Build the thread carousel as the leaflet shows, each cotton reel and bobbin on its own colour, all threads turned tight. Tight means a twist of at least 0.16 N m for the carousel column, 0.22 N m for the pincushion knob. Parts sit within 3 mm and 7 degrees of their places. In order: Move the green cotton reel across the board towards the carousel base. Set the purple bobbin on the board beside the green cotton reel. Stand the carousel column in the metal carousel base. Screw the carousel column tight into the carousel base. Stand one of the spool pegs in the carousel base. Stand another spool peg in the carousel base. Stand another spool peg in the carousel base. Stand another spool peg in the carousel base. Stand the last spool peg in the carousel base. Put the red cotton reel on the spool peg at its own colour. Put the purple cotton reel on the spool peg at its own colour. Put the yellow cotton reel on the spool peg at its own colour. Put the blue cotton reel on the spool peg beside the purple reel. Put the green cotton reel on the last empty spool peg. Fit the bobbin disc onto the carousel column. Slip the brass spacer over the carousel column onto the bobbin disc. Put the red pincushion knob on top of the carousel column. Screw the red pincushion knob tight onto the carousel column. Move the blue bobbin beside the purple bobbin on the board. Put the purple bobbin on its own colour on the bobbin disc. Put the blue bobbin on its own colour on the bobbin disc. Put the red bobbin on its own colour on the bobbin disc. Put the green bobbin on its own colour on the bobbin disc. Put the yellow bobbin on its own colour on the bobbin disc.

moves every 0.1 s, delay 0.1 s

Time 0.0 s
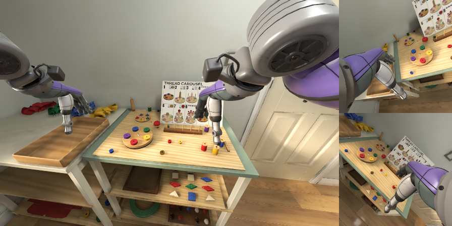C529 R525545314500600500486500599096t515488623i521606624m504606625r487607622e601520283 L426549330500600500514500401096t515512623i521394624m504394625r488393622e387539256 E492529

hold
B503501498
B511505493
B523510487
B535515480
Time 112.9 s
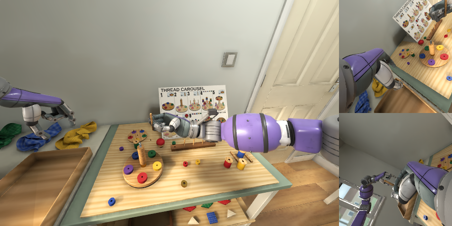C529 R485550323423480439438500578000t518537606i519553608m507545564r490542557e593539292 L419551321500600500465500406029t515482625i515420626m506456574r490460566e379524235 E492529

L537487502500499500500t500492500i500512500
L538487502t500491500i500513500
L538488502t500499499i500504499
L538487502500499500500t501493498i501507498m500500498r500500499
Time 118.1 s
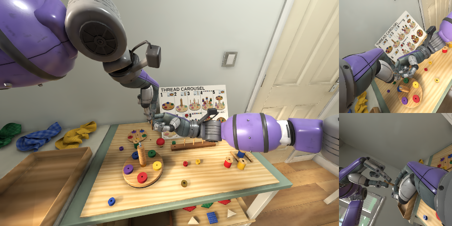C529 R485550323423480439438500578000t518536606i519555608m507545564r490542557e593539292 L486542324500600500471500404000t515463625i516445626m506456571r490460563e410506271 E492529

Rt499491501i498511500m500499505r500499505
Rt500492501m500500506r500499506
Rt500496500m500500506r500499505
Ri500502500m500499505r500499504
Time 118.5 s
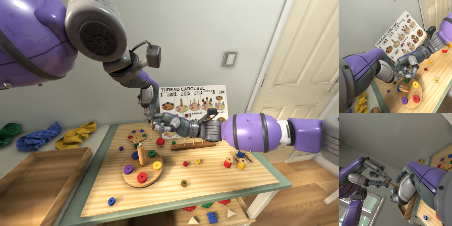C529 R485550323423480439438500578013t517527607i517565608m507544570r490541563e593539292 L486542324500600500471500404000t515463625i516445626m506456571r490460563e410506271 E492529

R501500501r500500502
R502501502r500500501
R505503504
R509505507
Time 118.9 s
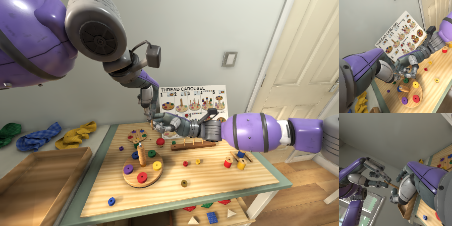C529 R485550323423480439438500578013t517527607i517566608m507543574r490540566e593539291 L486542324500600500471500404000t515463625i516445626m506456571r490460563e410506271 E492529

R514507511
R518509514
R519509515
R519509515 Lt501496499m500500499r500500499
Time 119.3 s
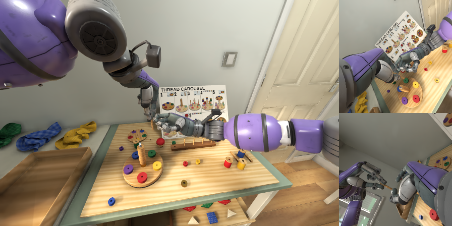C529 R491553328423480439438500578013t517527607i517566608m507543574r490540566e594540291 L486542324500600500471500404000t515463625i516445626m506456571r490460563e410506271 E492529

R513505516502504499500
R504499519506510498500
R497494523509515495500
R496492529512520492500
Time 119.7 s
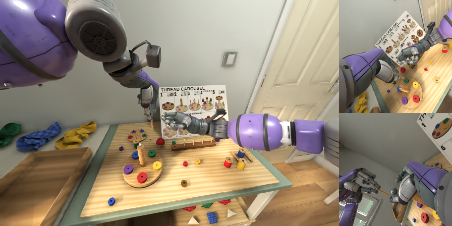C529 R495555335419484444443497582013t517527607i517566608m507543574r490540566e594540290 L486542324500600500471500404000t515463625i516445626m506456570r490460562e410506271 E492529

R499491533514523489500
R502493534514525486500
R506495532512524483500
R510497529511523481500
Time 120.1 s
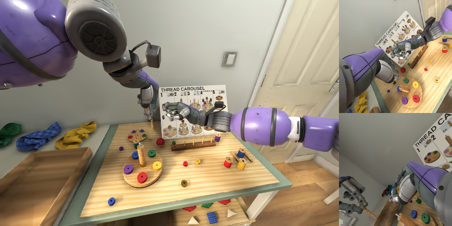C529 R495553351404509475474486596013t517527607i517566608m507543574r490540566e598538288 L486542324500600500471500404000t515463625i516445626m506456570r490460562e410506271 E492529

R514497525510521479500
R518500521508518477500
R520502515506515476500e504472494
R523504510504513475500e503469493
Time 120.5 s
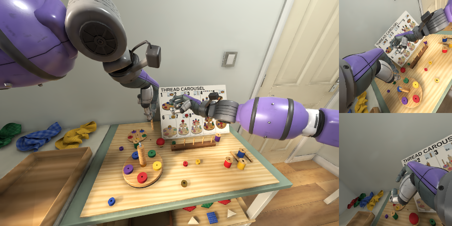C529 R501553362408540505496478597013t517527607i517566608m507543574r490540566e600530285 L486542324500600500471500404000t515463625i516445626m506456570r490460562e410506271 E492529

R526506504502511473500e501463492
R529506498500509472500e503466489
R531507492498507471500e505476488
R533507486497504471500e508485487
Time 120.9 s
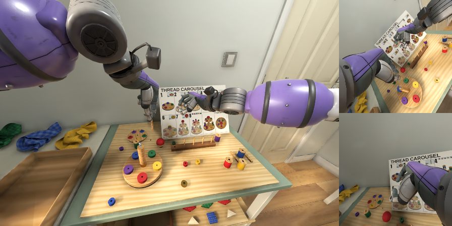C529 R514557363432571519502476597013t517527607i517566608m507543574r490540566e602518281 L486542324500600500471500404000t515463625i516445626m506456570r490460562e410506271 E492529

R534507480495501470500e508494489
R535505475493499470500e509501490
R535504472491497470500e510505491
R533502471491496473500e508506493 L500500500
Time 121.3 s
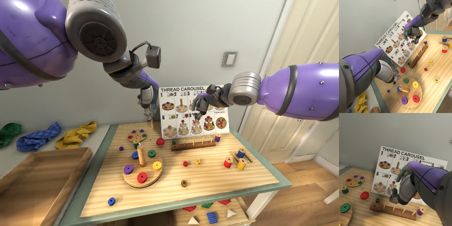C529 R530561354469594513494484599013t517527607i517566608m507543574r490540566e607517276 L486542324500600500471500404000t515463625i516445626m506456570r490460562e410506271 E492529

R528501473492496478500e505501494
R523500477493496482500e504500495
R515499485495497489500e501500498
R506500494497499495500e500500500
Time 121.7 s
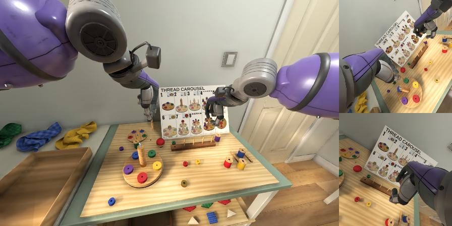C529 R542561343497600502486498599013t517527607i517566608m507543574r490540566e609518273 L486542324500600500471500404000t515463625i516445626m506456570r490460562e410506271 E492529

R501499499e499500501
hold
R500500500
L499500501
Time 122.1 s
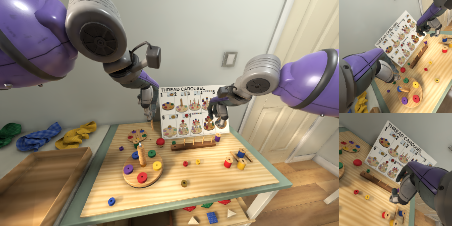C529 R543561342500600500486500599013t517527607i517566608m507543574r490540566e609518273 L486542324500600500471500404000t515463625i516445626m506456570r490460562e410506271 E492529

L496500503500499500500
L490501507500498500500
L482502513500497500500
L474506519500497500500e489505494
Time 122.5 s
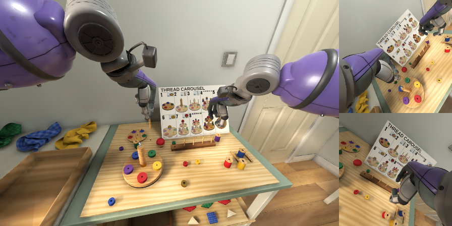C529 R543561342500600500486500599013t517527607i517566608m507543574r490540566e609518273 L482542327500600500474500403000t515463625i516445626m506456570r490460562e408507271 E492529

L465512525500497500500
L463522526500497500500
L465536524500496500500
L471547520500496500500
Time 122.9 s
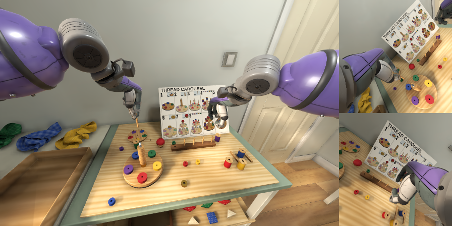C529 R543561342500600500486500599013t517527607i517566608m507543574r490540566e609518274 L467552337500600500479500402000t515463625i516445626m506456570r490460562e402514269 E492529

L479555515500496500500e490525499
L487557509500497500500
L493555505501497500500
L496549502501496500500
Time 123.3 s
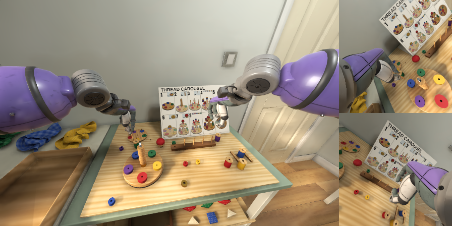C529 R543561342500600500486500599013t517527607i517566608m507543574r490540566e609518273 L461575342500600499483500401000t515463625i516445626m506456570r490460562e399525269 E492529

L498540501500496500500
L500528500500497500500e503510504
L501517500500498500500
L500509500
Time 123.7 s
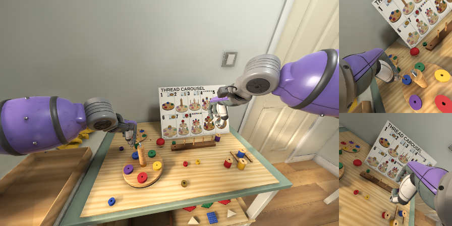C529 R543561342500600500486500599013t517527607i517566608m507543574r490540566e609518274 L461588342500600499488499401000t515463625i516445626m506456570r490460562e399531270 E492529

hold
L500500500
hold
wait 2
L502501499503500503500
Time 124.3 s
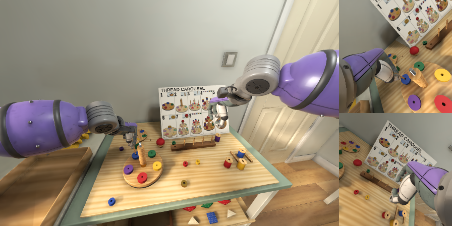C529 R543561342500600500486500599013t517527607i517566608m507543574r490540566e609518274 L460589342500600499488499401000t515463625i516445626m506456570r490460562e399531270 E492529

L504501498505500505500
L504503498
L501505499
hold
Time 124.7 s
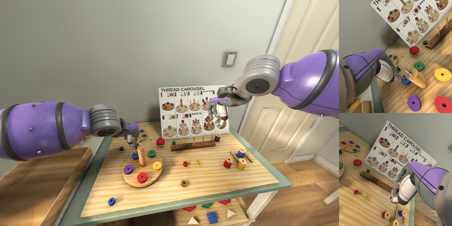C529 R543561342500600500486500599013t517527607i517566608m507543574r490540566e609518274 L461590342496600504488503401000t515463625i516445626m506456570r490460562e400532271 E492529

hold
hold
L500502500
L500504500
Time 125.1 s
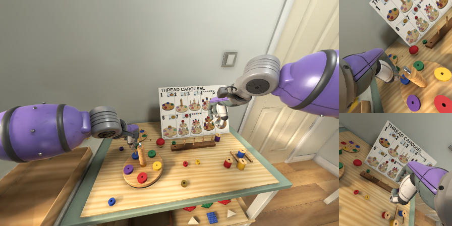C529 R543561342500600500486500599013t517527607i517566608m507543574r490540566e609518274 L461591342496600504488503401000t515463625i516445626m506456570r490460562e400532271 E492529

L500506500
L500507500
L500507500
L500505500
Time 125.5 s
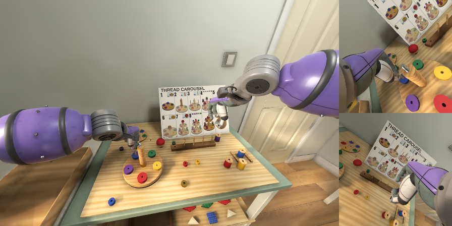C529 R543561342500600500486500599013t517527607i517566608m507543574r490540566e609518274 L461593342496600504488503401000t515463625i516445626m506456570r490460562e400534271 E492529

hold
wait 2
Rt500499501i499501502
Rt501494508i498509510
Rt501480516i497523516
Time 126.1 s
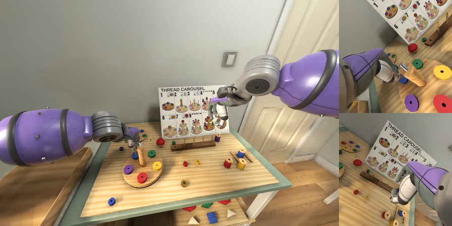C529 R543561342500600500486500599016t518525609i516570613m507543574r490540566e609518274 L461594342496600504488503401000t515463625i516445626m506456570r490460562e400534271 E492529

Rt501470515i499531512
Rt498470507i500524505
Ri501512500
Rt497491499i500506499
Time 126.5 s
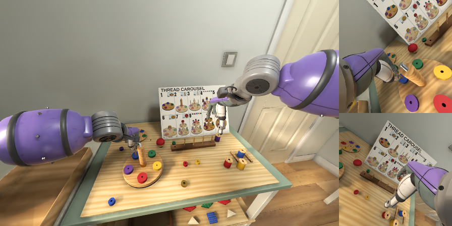C529 R543561342500600500486500599067t517491624i515603625m507543574r490540566e609518274 L461594342496600504488503401000t515463625i516445626m506456570r490460562e400534271 E492529

hold
Ri500503499
hold
hold
R499501501t500511502i500495502 Lt501498499i500502499
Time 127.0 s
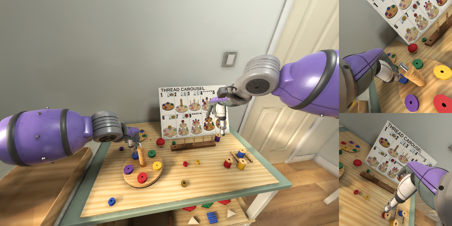C529 R543561342500600500486500599072t515488623i515606624m507543574r490540566e609518274 L461594342496600504488503401000t515463625i516445626m506456570r490460562e400534271 E492529

R498502502t500516502i500489502 Lt500501500i500501500
R496505503t500515501i500489501 Li500499500
R494507504t500511500i500488500 Lt500502500i500498500
R493508506t500510500i500489500 Lt500502500i500497500
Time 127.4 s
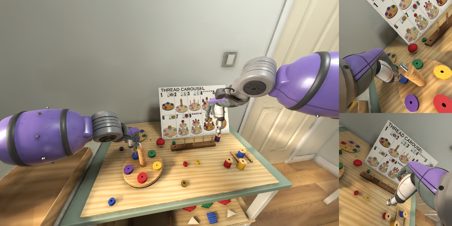C529 R542563343500600500486500599047t515505625i515592625m507543574r490540566e607518275 L461594342496600504488503401000t515464625i516444626m506456570r490460562e400534271 E492529

R491509507t500513500i500488500 Lt500503500i500497500
R490511508t500512500i500488500 Lt500507500i499492500m500500502r500500502
R490511507t500510500i500489500 Lt500505500
R490511508t500508500i500488500 L500495500i499495499m500500502r500500503
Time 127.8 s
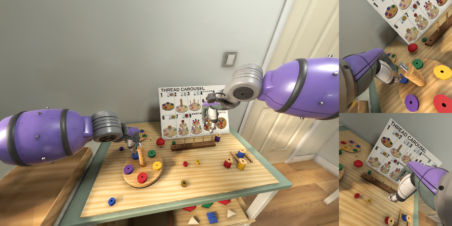C529 R538567346500600500486500599025t515520625i515576626m507543574r490540566e604519279 L461594342496600504488503401008t515470625i516437626m506456572r490460564e400534271 E492529

R490511508t500509500i500488500 L500489500500501500500m500500502
R489511508t500504500i500494500 L496481499500503499500m500500502
R489511508t501512497i502488497m500500499r500500499 L489476496499504499500e490486489
R489511508t500502500i500497500m499500500r500500501 L475473491499504499500e482484479
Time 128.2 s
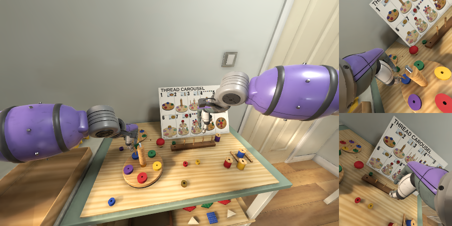C529 R533572350500600500486500599010t515529624i516564625m507543574r490540565e600520283 L459587341497600504485503401010t515471625i515436625m506456574r490460566e397530268 E492529

R490511507t500505499i500495499r500500501 L462474487499505499500
R490511507t502519493i503482493m500501498r500501498 L454476485499505499500
R489512507t500501500i500499500m500501501r500501500 L451478483499505499500
R489511508t501510497i501491497m500500499r500500499 L451478483499505500500
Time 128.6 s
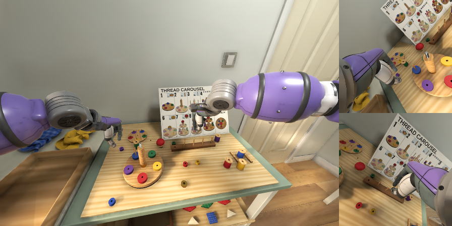C529 R529577353500600500486500599000t516541621i518552622m506544573r490541565e597521286 L444578336498600503479502402010t515471625i515436625m506456574r490460566e389528258 E492529

R490511508t499491503i498510503m500500502r500499501 L451478483499505500500
R490511508m500500501 L451479483498504499500
R490511508r500500501 L451479483498504499500
R490511508i499503501 L450479483499505500500
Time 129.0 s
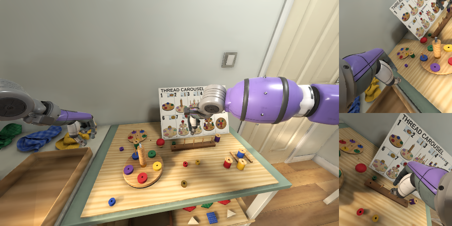C529 R524582357500600500486500599006t515532624i516562625m506544574r490540566e591523291 L421568328499600502471501404010t515471625i515436625m506456574r490460566e379529238 E492529

R490511507 L453480484499505500500
R490512507 L458481486499505500500
R491513506 L467484489499504500500
R494513506 L476489492499503500500
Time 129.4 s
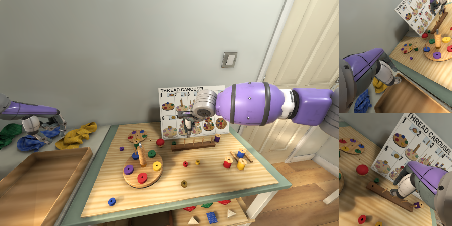C529 R520587359500600500486500599007t515531624i515562625m506544574r490540566e587525294 L403560322500600501465501406010t515471625i515436625m506456574r490460566e377530229 E492529

R496514504 L484493495499502500500
R498512502 L492496497
R499509500
R500506500
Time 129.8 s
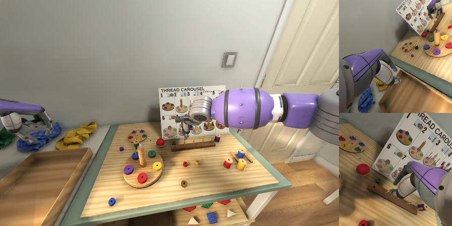C529 R519592361500600500486500599007t515531624i515562625m506544574r490540566e585528296 L399558320500600500463500407010t515471625i515436625m506456574r490460566e376530228 E492529

R500504500
hold
hold
hold
R500504500
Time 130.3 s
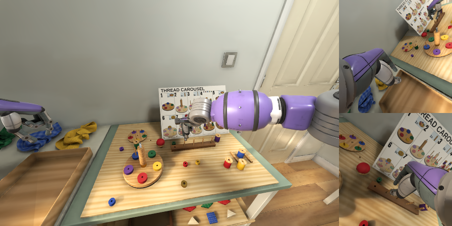C529 R519593361500600500486500599007t515531624i515562625m506544574r490540566e585528296 L399558320500600500463500407010t515471625i515436625m506456574r490460566e376530228 E492529

R500510500
R501514499500500499500
R501515499
R500511500
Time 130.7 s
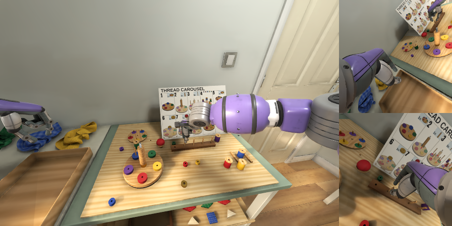C529 R519598360500600500486500599007t515531624i515562625m506544574r490540566e585531296 L399558320500600500463500407010t515471625i515436625m506456574r490460566e376530228 E492529

R500507500
hold
hold
hold
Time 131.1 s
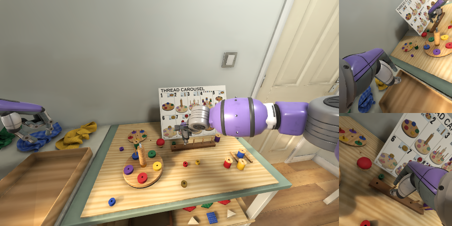C529 R519600360500600500486500599007t515531624i515562625m506544574r490540566e585531296 L399558320500600500463500407010t515471625i515436625m506456574r490460566e376530228 E492529

Rt500506500i501495500
hold
Rt500505500i501495500
Rt500505500i500495500
Rt500504500i500495500
